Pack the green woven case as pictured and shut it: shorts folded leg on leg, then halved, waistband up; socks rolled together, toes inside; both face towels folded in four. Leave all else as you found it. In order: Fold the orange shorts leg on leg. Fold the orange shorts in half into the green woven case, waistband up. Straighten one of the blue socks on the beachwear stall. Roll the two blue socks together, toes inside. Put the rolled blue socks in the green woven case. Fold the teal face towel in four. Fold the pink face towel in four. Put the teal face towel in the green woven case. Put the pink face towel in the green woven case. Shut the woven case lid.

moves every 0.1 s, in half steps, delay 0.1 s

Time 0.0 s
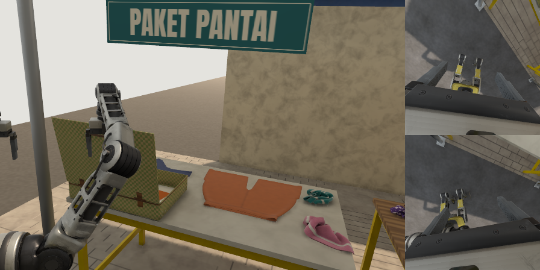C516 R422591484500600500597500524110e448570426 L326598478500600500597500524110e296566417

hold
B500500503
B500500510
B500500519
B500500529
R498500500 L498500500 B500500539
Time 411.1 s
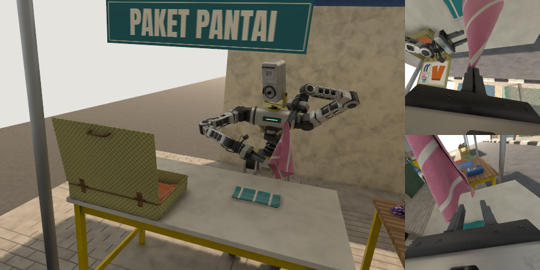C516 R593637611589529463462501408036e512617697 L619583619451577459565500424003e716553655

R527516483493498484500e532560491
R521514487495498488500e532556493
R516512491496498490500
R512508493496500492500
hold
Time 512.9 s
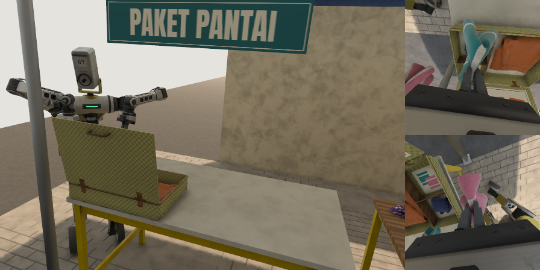C516 R312631653500600500409500541007e241562654 L383631671483594470587500451007e431575749

R476500505 L471500469500496500500
R470500507500498500500 L464500460498496500500
R466500506 L462500458498496500500
R466500506500498500500 L462500460498496502500
R468500509 L460502460498494502500
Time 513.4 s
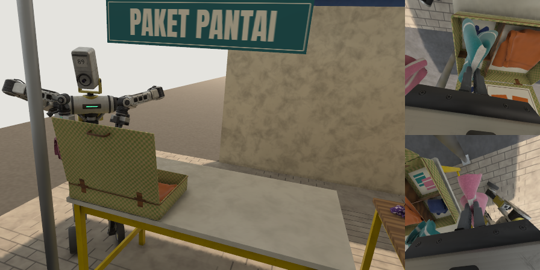C516 R304631654500600500408500539007e234564656 L375631661484594468589500455007e427572738

R468500509500498502500 L460502460500494500500
R468500507500498502500 L460502462500494500500e466484452
R468500507502498500500 L460502462
R468500507500498500500 L460502464498496500500
R468500507500498500500 L460504464498494500500
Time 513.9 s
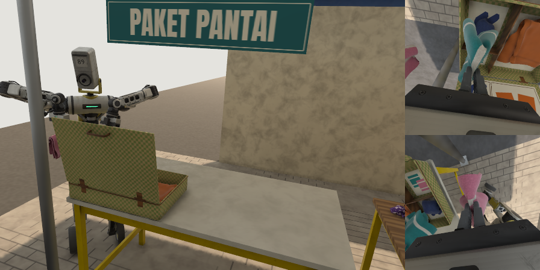C516 R295631656500600500407500537007e225567659 L364632651485593467591500459007e419569725

R470500505500498500500 L460504464498494502500
R470500505500496500500 L459504466498494502500
R470500507 L459504466498494500500
R470500507500498500500 L457502466498494500500
R470500505 L455504468
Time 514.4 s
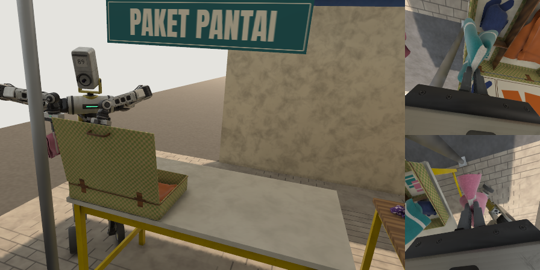C516 R287631658500600500406500535007e216572663 L353633642487593465593500464007e409569714

R470502507 L455506468
R468504507 L451508468500498500500
R464506506 L447508468
R462508506 L443512469
R464510506 L443514469
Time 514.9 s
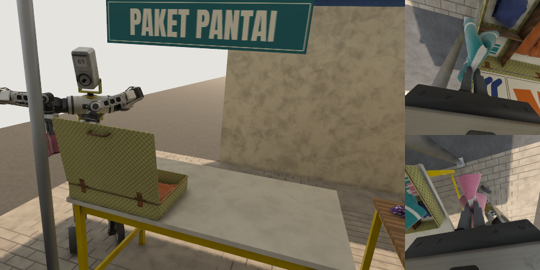C516 R278632660500600500406501534007e207580668 L340635633487593465594500466007e397570704

R468512505 L447516472e447508472
R472512505 L453518474
R478512503 L459520478
R484510501 L469524483
R492510502 L479528487
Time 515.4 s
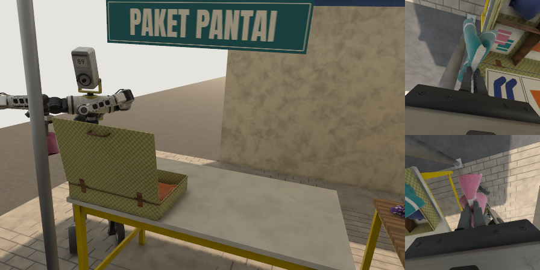C516 R271635661500600500406500534007e201589674 L327640626487593465594500466007e384574696

R496510502 L486532491
R500508500 L490540494
R500508500500498500500 L494550494
R500506500 L496550496
R500506500 L496546498
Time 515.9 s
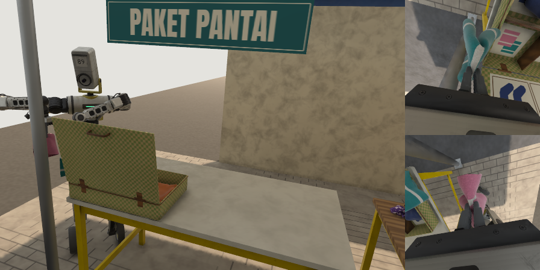C516 R270637661500600500406500533007e200591675 L323651624487593465594500466007e379580693

R500504500 L498536498
R500504500 L500526500
L500514500
hold
L500500500500498500500
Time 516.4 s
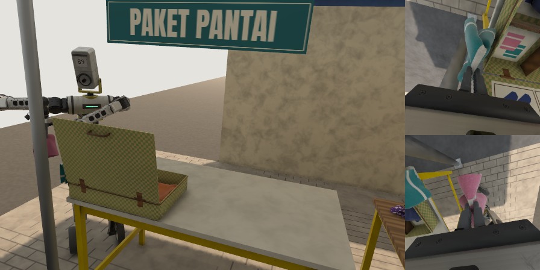C516 R270638661500600500406500534007e199592675 L323658624487593465594500466007e378585692

hold
hold
hold
hold
hold
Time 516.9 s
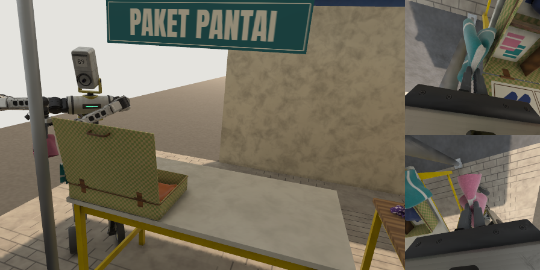C516 R270638661500600500406500534007e199592675 L323658624488593465594500466007e378585692

hold
R500500502
hold
hold
hold
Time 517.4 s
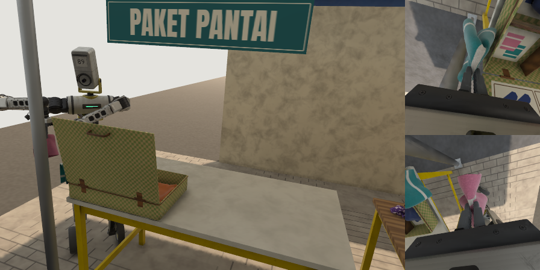C516 R270638661500600500406500534007e199592675 L323658624488593465594500466007e378585692

hold
hold
hold
hold
hold
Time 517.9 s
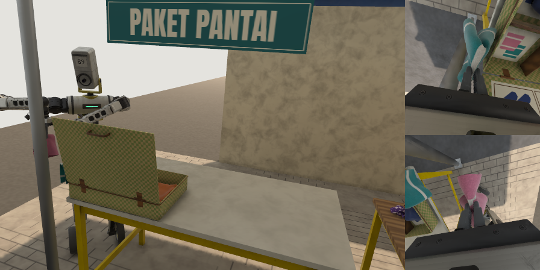C516 R270638661500600500406500534007e199592675 L323658624488593465594500466007e378585692

hold
hold
hold
hold
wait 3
L508504498
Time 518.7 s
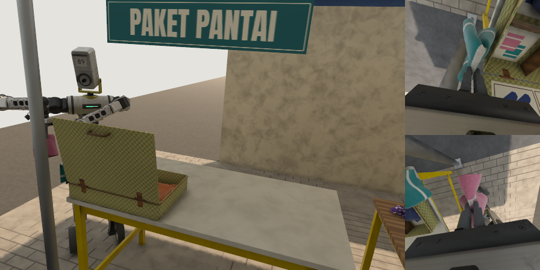C516 R270638661500600500406500534007e199592675 L323658624488593465594500466007e378585692

L514508495
L524514491
L531518489
L533520489
L531518489
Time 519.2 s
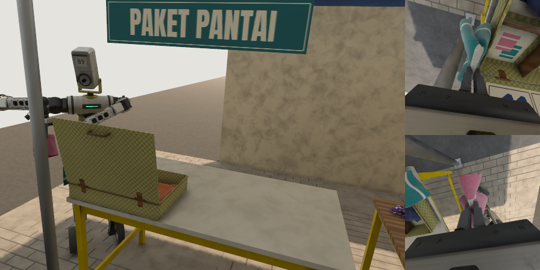C516 R270638661500600500406500534007e199592675 L329662622488593465594500466007e381587692

L533518489498498502500
L535518490
L535516490
L535514490
L533516489
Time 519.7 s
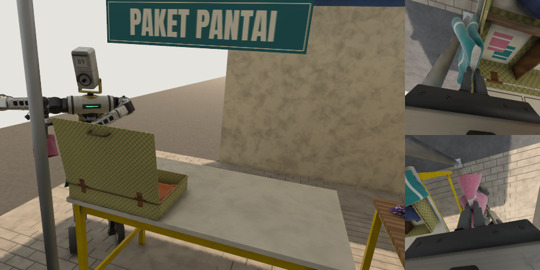C516 R270638661500600500406500534007e199592675 L338666619487592464594500467007e385591693

L535514488
L537512488
L537512488
L535512488
L535512488
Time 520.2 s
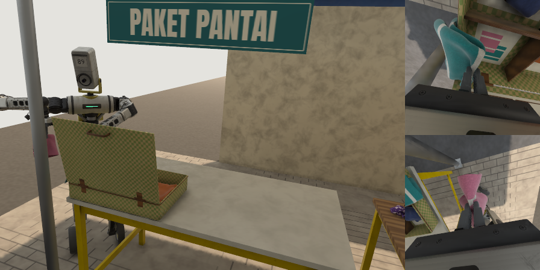C516 R270638661500600500406500534007e199592675 L347670616487592464594501466007e389595694

L535512490
L535514490
L533516489
L533518487
L533520487
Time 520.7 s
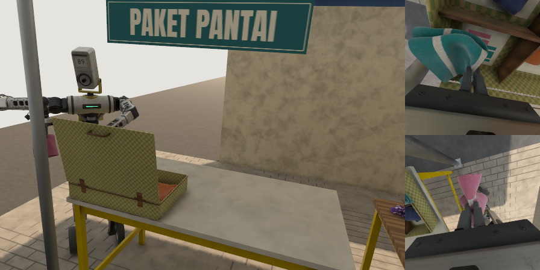C516 R270638661500600500406500534007e199592675 L356674613487592464594501467007e391599695

L533524489
L528524491
L524526493
L520528493
L516532493
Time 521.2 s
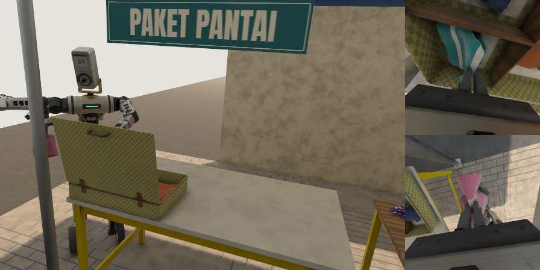C516 R270638661500600500406500534007e199592675 L364680610487592464594500467007e392605695

L512530495
L510526496
L506520496
L504516498
hold
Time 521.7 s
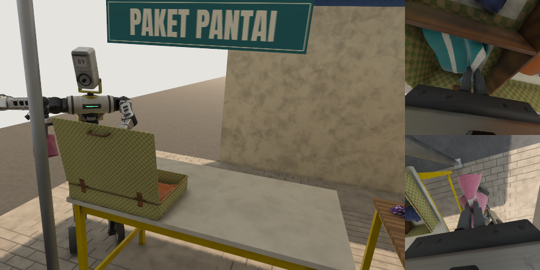C516 R270638661500600500406500534007e199592675 L366687609487592464594500466007e389611695

L502504500
hold
hold
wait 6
L502504498
L504508498
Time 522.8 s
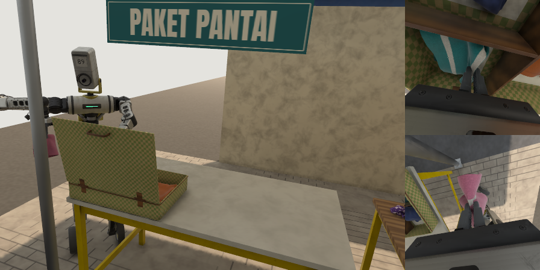C516 R270638661500600500406500534007e199592675 L367688609487592464594500467007e389612695

L506510498502500498500
L506510498
L506512498
L504512498
L504506498
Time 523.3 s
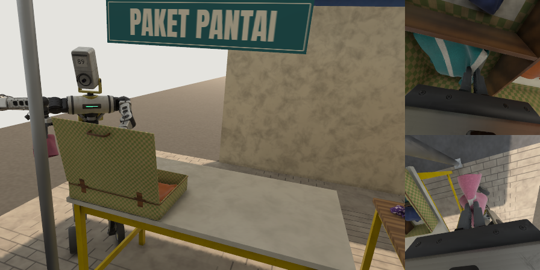C516 R270638661500600500406500534007e199592675 L368691609488593465594500466007e386615694

hold
hold
hold
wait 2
L500500500500500500507
L500500498500500500521
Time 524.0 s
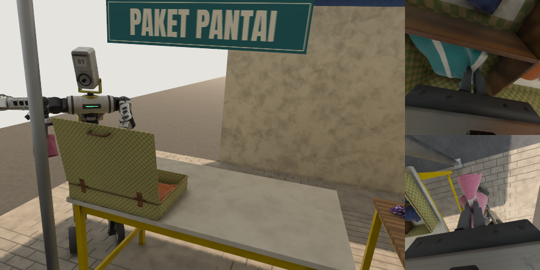C516 R270638661500600500406500534007e199592675 L369692608488593465594500466007e386615694

hold
L498502500500500500514
hold
hold
L500500500
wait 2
L506490500
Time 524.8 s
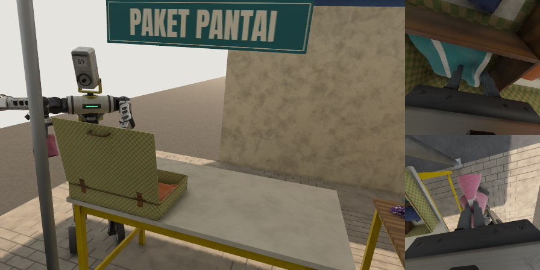C516 R270638661500600500406500534007e199592675 L369692608488593465594500466042e385616694

L512480499500500502503
L516466501
L514458503498500500500
L512454509
L508452510500500500504
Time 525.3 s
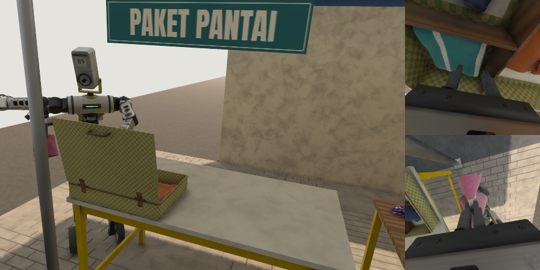C516 R270638661500600500406500534007e199592675 L372684608487592464594500466045e390611695

L507452512
L505452514502500500503
L505452516
L505454518500500500505
L505456520e525458515
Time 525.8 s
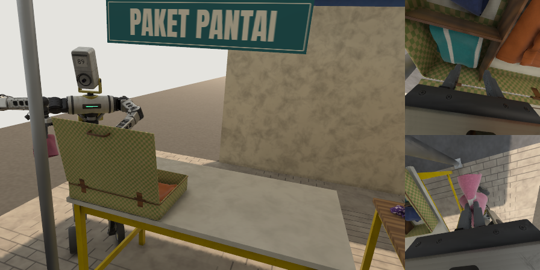C516 R270638661500600500406500534007e199592675 L373671612488593465594500466057e399601698

L505456522500500500504
L503456524
L501460526502500502505
L501460526
L499460528500500500503
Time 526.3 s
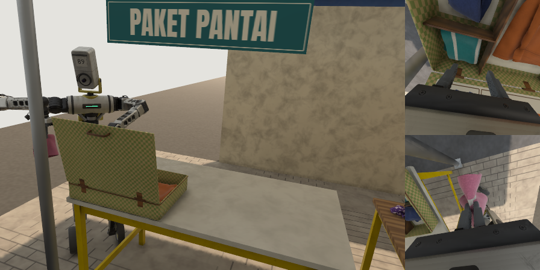C516 R270638661500600500406500534007e199591675 L374659619487593464594500467066e406591703

L499464528
L499470524
L499478518
L499486514
L500492508
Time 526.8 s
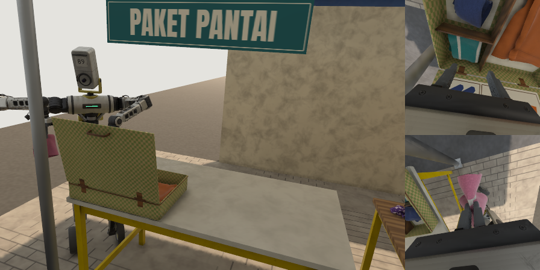C516 R270638661500600500406500534007e199591675 L374651625487592464594500467069e410584708

hold
hold
hold
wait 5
B500500503
B499500514
